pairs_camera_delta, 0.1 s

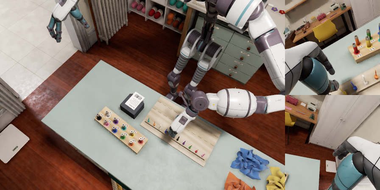R -319 -287 906, -1 48 87, -83 49 -28, 119, tips 21 -13 152, 30 130 154, 6 130 155. L 174 202 1144, -12 49 87, 58 -67 46, 8, tips 22 -38 154, 24 -78 155, 9 -55 93. Base. Camera 1242, 1 -49 -87

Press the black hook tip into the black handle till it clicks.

R: position x=+0 y=+0 z=+0 rotation rx=+0.1 ry=+0.0 rz=+0.0 thumb thumb_x=+0 thumb_y=+0 thumb_z=+0 middle middle_x=+0 middle_y=+0 middle_z=+0 | L: position x=+39 y=+25 z=+8 rotation rx=+1.2 ry=-1.6 rz=+0.3 thumb thumb_x=+0 thumb_y=+0 thumb_z=-1 index index_x=+0 index_y=+0 index_z=+1 middle middle_x=+0 middle_y=+0 middle_z=+0
